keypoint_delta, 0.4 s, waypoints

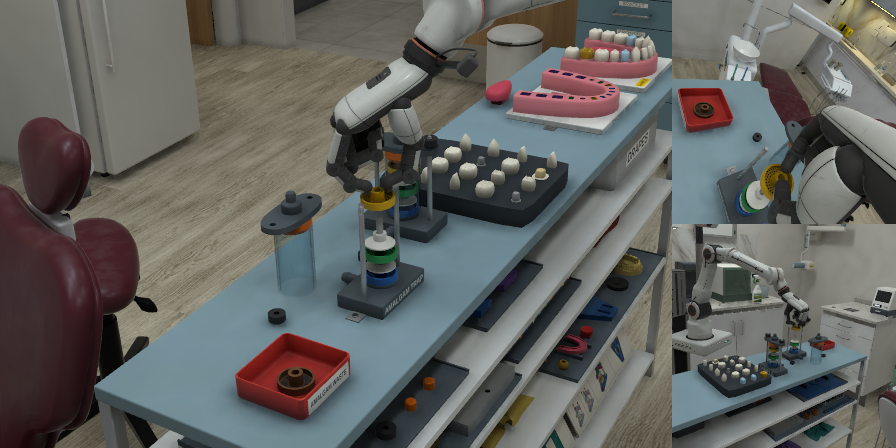R 30 631 1309, 2 100 -5, -100 2 -9, 2, tips 24 49 155, 26 82 157, 9 64 89, -15 60 80, -31 59 72. Base. Camera 802, -2 46 89, 100 5 0

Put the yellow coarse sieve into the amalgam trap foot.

R501521500494501499503500500t501505498i501495497m500500501r500500500l501500500 B500500500
